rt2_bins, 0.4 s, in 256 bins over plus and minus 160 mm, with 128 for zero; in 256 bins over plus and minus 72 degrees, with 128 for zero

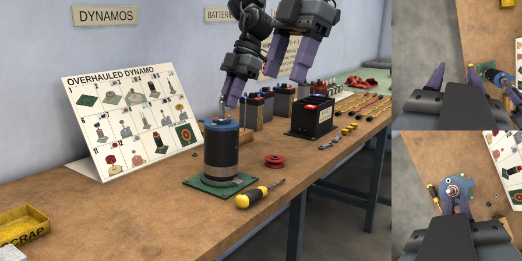R 337 -34 211, 34 25 -91, 58 -82 -1, 17. L 265 239 327, 31 18 -94, 50 -87 0, 56. Base. Camera 424 893 427, 0 -95 -30, -100 1 -1

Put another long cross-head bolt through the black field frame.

0 107 70 139 126 131 103 185 128 128 128 128 128 128 103 128 128 128
